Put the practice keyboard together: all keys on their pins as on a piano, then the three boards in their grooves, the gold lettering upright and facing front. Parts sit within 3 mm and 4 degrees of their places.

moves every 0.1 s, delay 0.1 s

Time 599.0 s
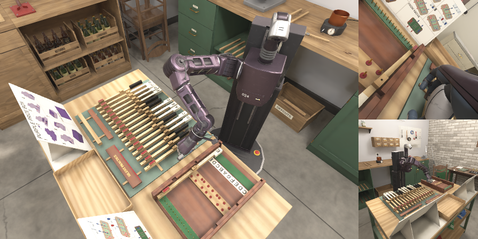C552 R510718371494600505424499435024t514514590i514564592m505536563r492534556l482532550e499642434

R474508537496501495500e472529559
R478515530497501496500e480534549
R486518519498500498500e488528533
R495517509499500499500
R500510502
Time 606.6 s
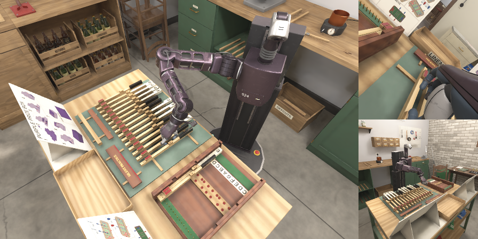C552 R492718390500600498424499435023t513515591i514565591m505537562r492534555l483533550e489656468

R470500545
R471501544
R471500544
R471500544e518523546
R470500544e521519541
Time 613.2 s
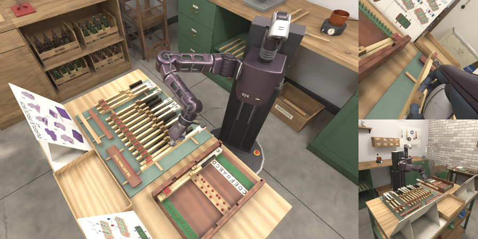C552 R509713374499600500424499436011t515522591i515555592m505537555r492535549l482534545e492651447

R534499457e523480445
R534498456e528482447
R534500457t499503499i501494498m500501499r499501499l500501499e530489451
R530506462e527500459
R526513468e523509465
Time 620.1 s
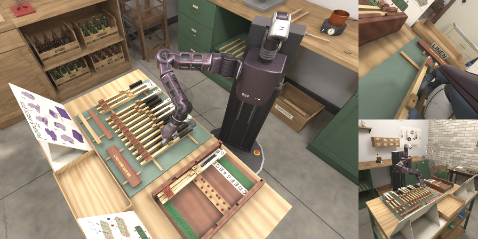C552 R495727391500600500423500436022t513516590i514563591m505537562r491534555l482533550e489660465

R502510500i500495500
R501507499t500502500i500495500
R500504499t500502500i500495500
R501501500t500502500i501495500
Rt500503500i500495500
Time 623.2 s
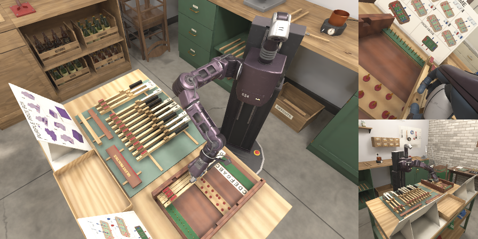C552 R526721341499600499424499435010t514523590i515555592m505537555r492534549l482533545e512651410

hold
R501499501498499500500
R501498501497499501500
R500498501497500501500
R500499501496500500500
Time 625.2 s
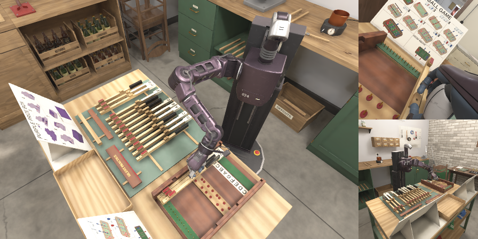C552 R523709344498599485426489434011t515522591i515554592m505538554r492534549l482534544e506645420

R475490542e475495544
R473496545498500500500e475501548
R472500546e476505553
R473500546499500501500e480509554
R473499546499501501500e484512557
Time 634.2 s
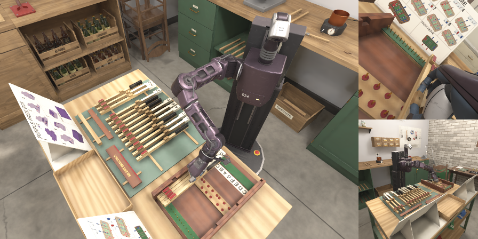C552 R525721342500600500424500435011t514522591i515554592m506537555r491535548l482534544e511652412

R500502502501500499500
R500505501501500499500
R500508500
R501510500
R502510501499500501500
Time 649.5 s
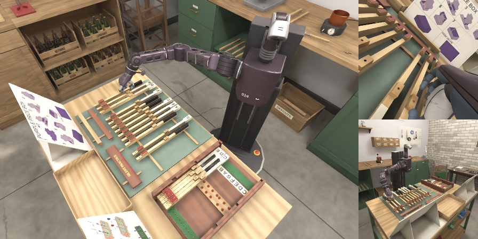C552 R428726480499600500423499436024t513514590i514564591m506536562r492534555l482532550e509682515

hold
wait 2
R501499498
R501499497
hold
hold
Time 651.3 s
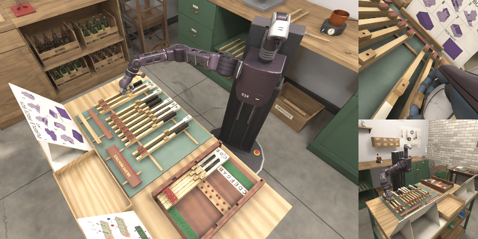C552 R428731480500600500423500436012t514521590i515554591m506536561r492534555l482532549e508683514

Rt500504499i500495499r500500497l501500498
R501498499t500504499i500495499m500500497l501500498
R501490499i501495498r500500498l500500498
R501480499m500500497r500500498l500500498
R503469497
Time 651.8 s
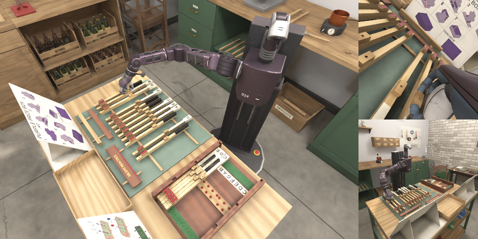C552 R428725480500600500423500436011t514522591i515554592m506536556r492534551l483533546e508682514

R506463494t500503498m500500498r499500498l500501498
R514468482
R524478468e506500506
R531489459m500501499r500501499l500501499e505502505
R534496456e504501504
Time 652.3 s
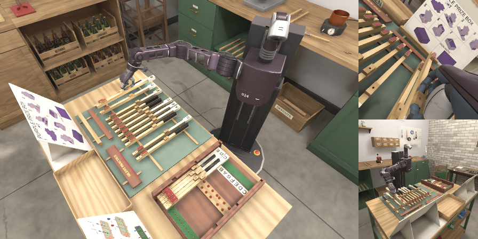C552 R439713466500600500423500436011t514522591i515555592m506537555r492534549l482534544e511680517

R535499455e502501502
R535500455e498500498
R535500455e495498495
R535500454e492494493
R535500455500499500500e489493490
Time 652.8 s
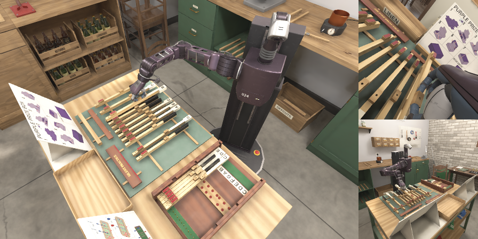C552 R457713442500600500423500436011t514522591i515555592m506537554r492535549l482534544e509679516

R534500456e486492486
R535500455e483492481
R535500455
R534499455499500500500
R535499455
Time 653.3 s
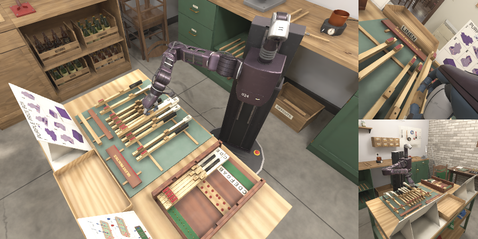C552 R475713419499600500423499436011t514522591i515555592m506537554r492535549l482534544e499673504

R535499455
R535500455
R535500455
R534499456
R535499456e492481443
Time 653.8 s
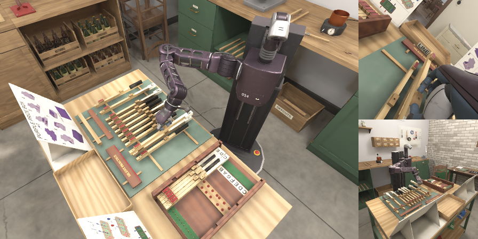C552 R494713395499600500423499436011t514522591i515555592m506537554r492535549l482534544e490662477

R535499456e498479440
R535499456e504476439
R535499456e511473438
R535499457e518473439
R535499457e523478442
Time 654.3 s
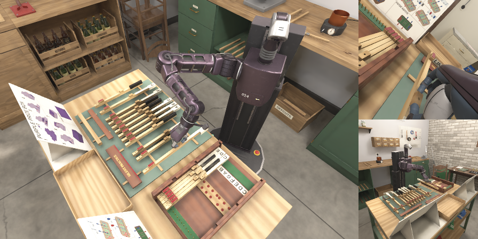C552 R510713373499600500423500436011t514522591i515555592m506537554r492535549l482534544e493649444

R535498456e528480445
R535499456499500501500e531486448
R535499456e532494452
R535500457e532501456
R532505461e530507462
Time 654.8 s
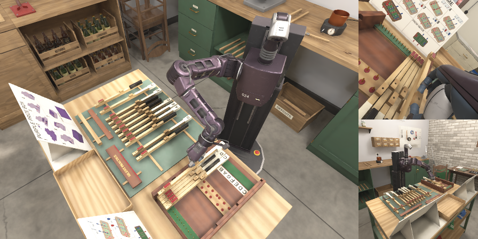C552 R528713350499600500423499436011t514522591i515555592m506537554r492535549l482534544e510643416

R527512467e527512468
R517517479
R508518491
R503512499
hold
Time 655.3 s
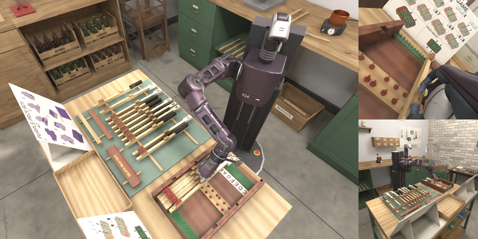C552 R536721340499600499423499436011t514522591i515555592m506537554r492535549l482534544e518649406

hold
hold
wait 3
R501499502
hold
hold
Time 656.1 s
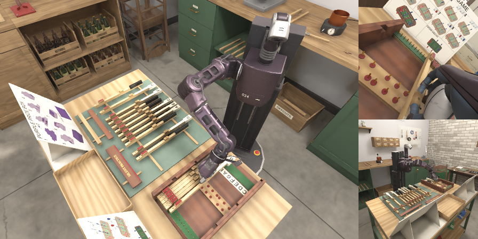C552 R536721340499600499423498436011t514522591i515555592m506537554r492535549l482534544e518650406

R501499500
hold
R500498501
R498497502500501501500
R497497503
R498498503
R499501502501500500500
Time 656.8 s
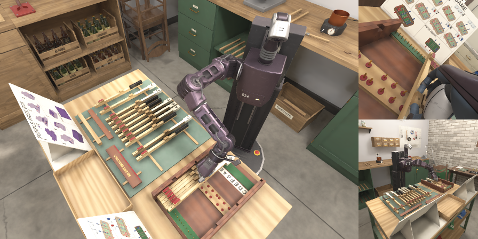C552 R535720341498600499423498436011t514522591i515555592m506537554r492535549l482534544e517649407

R500504501
R501507500501500499500
R501508500
R501509501499500501500
R502510501498500502500
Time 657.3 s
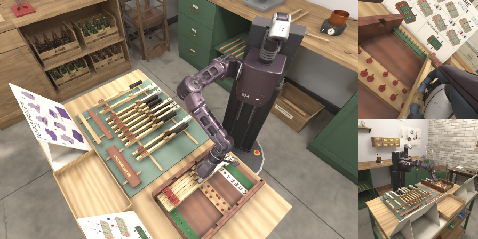C552 R534724341498600500423499436011t514522591i515554592m506537554r492535549l482534544e517652406

R502508501499500502500
hold
R501500501
hold
hold
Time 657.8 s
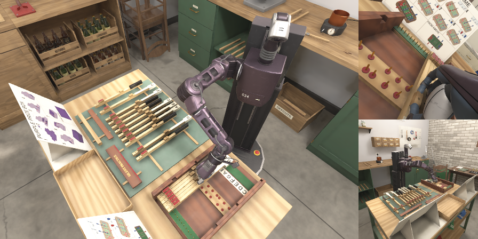C552 R534727341497600499423497436011t514522591i515555592m506537554r492535549l482534544e517653406

Rt500501500i500497499
Rt500500501i500499500
Rt500498500i500502500
Rt500496500i500504500
R501500500t499491500i499510499m500500502r500500502l500500501
Rt499493500m500499505r500500503
Rt499497499i499505499m500499506r500500503l500499504
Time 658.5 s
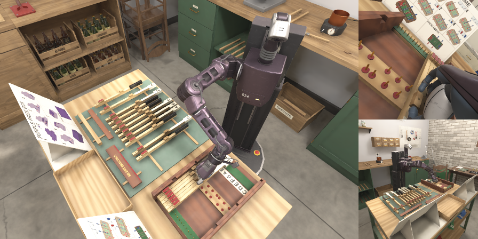C552 R534727341497600499423497436024t514514591i514564591m506537556r492535550l482534545e517653406

Rr500500503
Ri500499500m500500503l500500503
Rr500500502l500500501
R501495501l500500501
R501487501r500500501e501489502
R497480506l500500501
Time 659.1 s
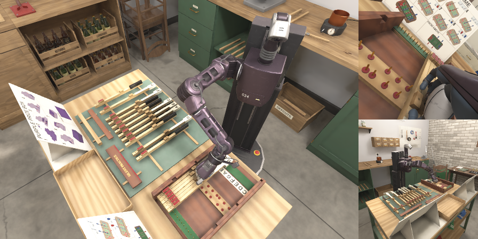C552 R534725341497600499423497436023t513514590i514564591m506536562r492535554l482533549e517651406

R489478516r500499501
R480483526m500500501l501500501
R473492535500500499500
R470498539e470495539
R469500541l500499500e472496542
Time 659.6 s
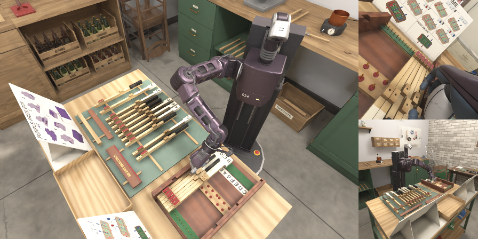C552 R523718356498600499423497436023t513514590i514564591m506536562r492534555l482533550e505646421

R469500540501500500500e474499544
R469501540501499499500e476502548
R469501541e479504551
R469501541e481508554
R469500540501500500500e483519557
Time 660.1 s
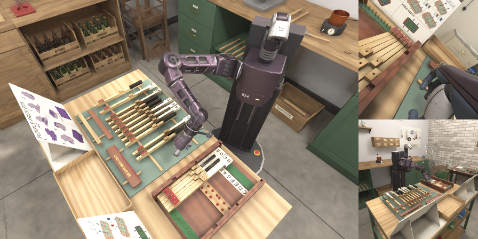C552 R505718377499600499424499435023t513514590i514564591m506536563r492534555l482532550e493647447

R469500540e486527561
R470504538501500499500e492530558
R473511534e498528549
R480516525e501523534
R490518514e501517516
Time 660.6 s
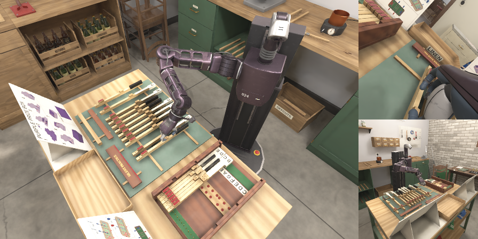C552 R491723396500600500424500435023t513514590i514564591m506536563r492534555l482532550e489661474

R497514505e500510506
hold
hold
hold
hold
hold
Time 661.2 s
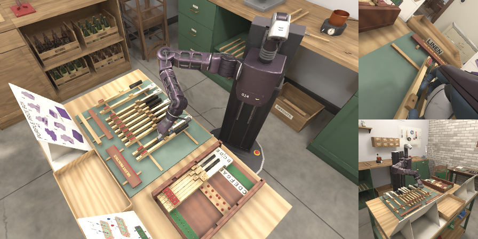C552 R490726397500600500424500435023t513514590i514564591m506536563r492534555l482532550e489664476

R501500499
hold
R501500499
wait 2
R501505500t501504500i501495500
R501510500
R501510500i500495500
R501507500t500502500i500496500
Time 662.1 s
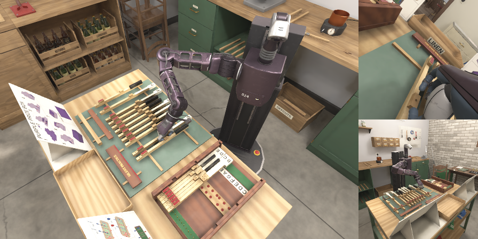C552 R490730397500600500424500435017t514518590i514559591m506536563r492534555l482532550e489664474

R501504500t500502500i500496500
Rt500503500i500496500
Rt501504500i501496500
Ri500498500
Rt500500499
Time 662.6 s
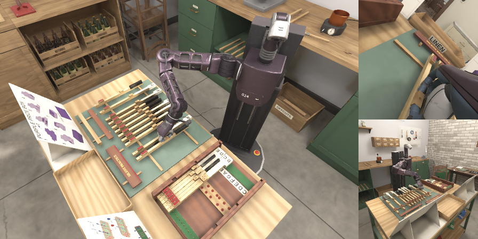C552 R489731397500600500424500435012t514521591i515555592m506536563r492534555l482532550e489665474

Rt500503498i501496498m500500498r500500498l500501499
Rt500503499i501496498m500500497l501500498
Rt500504499i501495498r500500497l501500498
R501498500m500500497l501500498
R501491500m500500497r500500498l500500498
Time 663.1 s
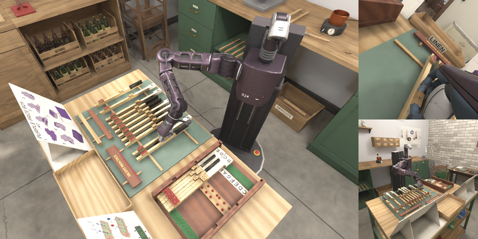C552 R490731397500600500424500435011t514522590i515555591m506536560r492534553l483533548e489665474

R501481499r500500498l500500498
R502470498m500500497r500500498l500500498
R504464495
R512468484
R520476471m500501499r500501499l500501499
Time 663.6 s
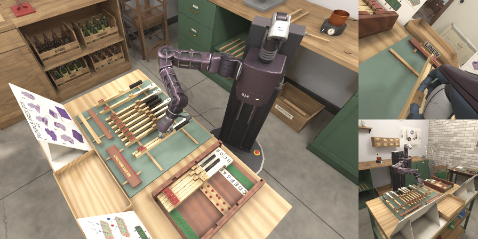C552 R491718395500600500424500435011t514522591i515555592m506537555r492533550l482533545e489661473

R527486460e500480451
R530495456e504480445
R531500455e510480442
R531500456r500501499l500501499e515483443
R531499456499500501500e519484446
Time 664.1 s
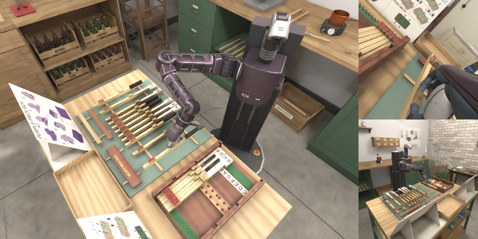C552 R507713371500600501424500435011t514522591i515555592m506537555r492534549l482534544e493651444

R532499455e524485447
R531499456e526492451
R531499457e527499455
R532499456e532497456
R531500456e536495458
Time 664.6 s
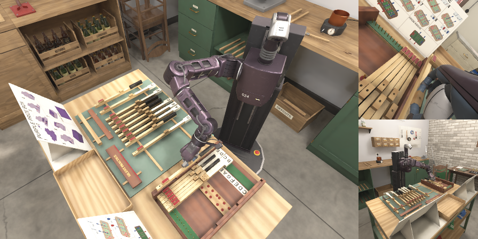C552 R523713347499600500424500436011t514522591i515555592m506537555r492535548l482535543e508646417

R528506461e533503464
R523513468e527512471
R514517480
R506517492
R502511499
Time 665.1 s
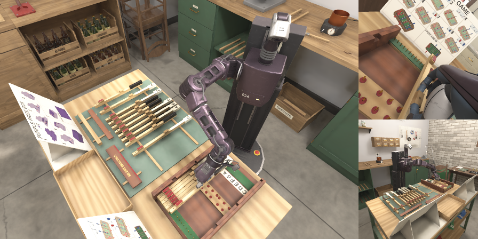C552 R533719333499600500424500436011t514522591i515555592m506537555r492535548l482535543e520651404

hold
hold
hold
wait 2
R500499501
hold
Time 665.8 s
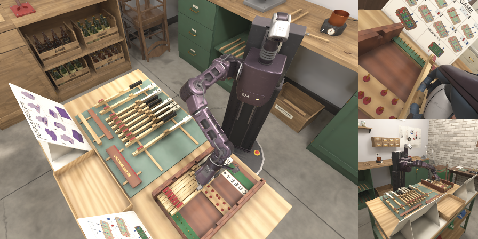C552 R533721333499600500424499435011t514522591i515555592m506537555r492535548l482535543e520652404

R501499501
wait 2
R500499503
R500499505
R499499505
R499500503501500499500
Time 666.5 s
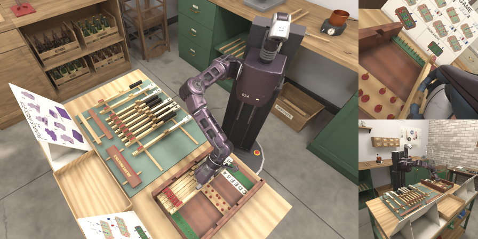C552 R532721334499600500424499435011t514522591i515555592m506537555r492535548l482535543e519651405

R500503501
R500506501501500499500
R501508501
R501509501
R502510500499500501500
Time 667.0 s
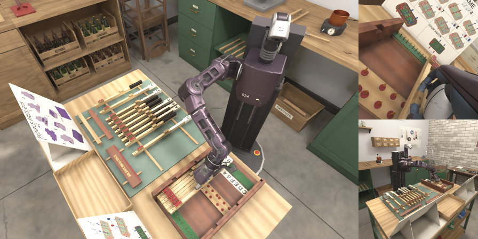C552 R532724335501600501424501435011t514522591i515555592m506537555r492535548l482535543e519654404

R502509500498499502500
R502505501
hold
hold
hold
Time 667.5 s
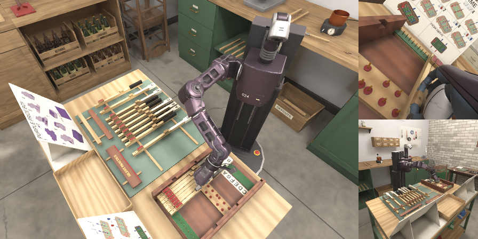C552 R532727335499600500424499435012t514522591i514555592m506537555r492535548l482535543e519655404

Rt499501499i500497499
Rt500499500i500499500
Rt500498500i500502500
Rt500495501i500504500
R501500500t499491501i499509499m500500502r500500502l500500501
Rt499493500m500499504r500498503l500498502
Rm500500505r500499505l501498503
Rt500500499i500501500m500500505l500499502
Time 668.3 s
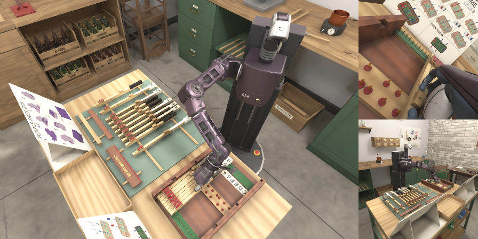C552 R532727334499600500424499435025t514513591i514564591m506537558r492534551l482533545e519655404

Rl500500502
Rt500501500r500500502
R501494501m499500501l500500501
R501486501l500500501
R497479507l501500503e496483507
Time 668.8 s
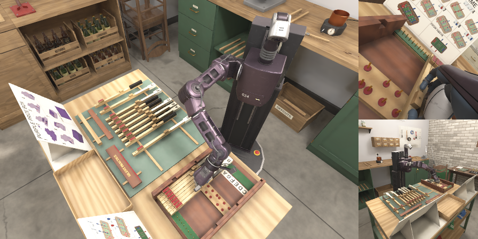C552 R532725335499600499424499435024t514514591i514564591m505537562r492534555l482533548e518654405

R490476517
R483480529
R476490539
R473498544
R471501546e471495542
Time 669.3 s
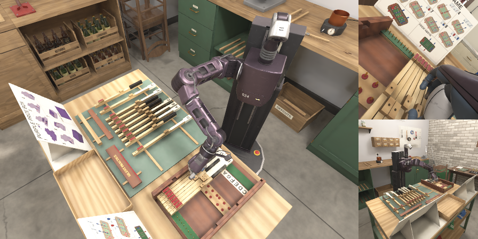C552 R522718351499600499424499435024t514514591i514564591m505537562r492534555l483533550e506647419

R472501546
R473500546501501500500
R472500546
R472500545e481505553
R472500546e483512558
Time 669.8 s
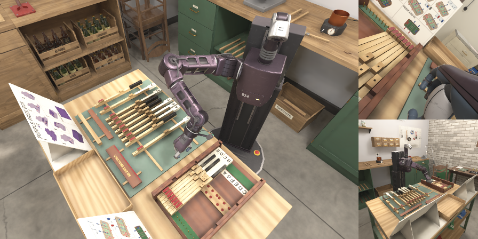C552 R507718373499600499424499435024t514514591i514564591m505537562r492534555l483533550e493647446

R473501545e486522561
R472501546e491529565
R472500545e498530566
R472500545e505531563
R472501544
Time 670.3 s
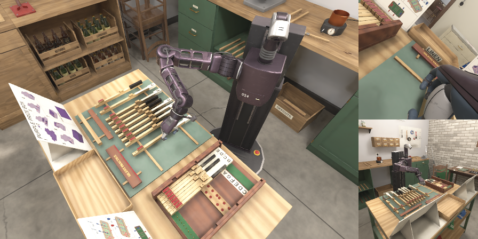C552 R490718400500600499424499435024t514514591i514564591m505537562r492534555l483533550e490662480

R472501545
R472500545
R473504543
R475509539
R481515530
